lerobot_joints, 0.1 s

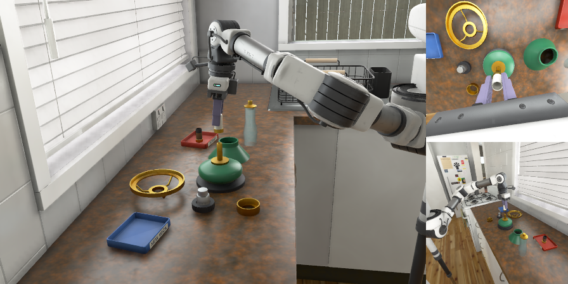R joints -53 112 72 96 71 100 131, 740 -3 185, 12 0 -99, 0 -100 0, 20. Torso joints 581. Base. Camera 573 1006 513, 16 -92 -36, -99 -16 -4
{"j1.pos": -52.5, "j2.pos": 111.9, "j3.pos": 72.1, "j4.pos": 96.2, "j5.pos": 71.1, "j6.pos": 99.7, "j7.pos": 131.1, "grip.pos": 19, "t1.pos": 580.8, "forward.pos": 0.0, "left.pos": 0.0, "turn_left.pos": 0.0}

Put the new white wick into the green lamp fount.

{"j1.pos": -53.0, "j2.pos": 110.4, "j3.pos": 73.3, "j4.pos": 98.6, "j5.pos": 72.4, "j6.pos": 98.0, "j7.pos": 130.1, "grip.pos": 8, "t1.pos": 580.8, "forward.pos": 0.0, "left.pos": 0.1, "turn_left.pos": 0.0}
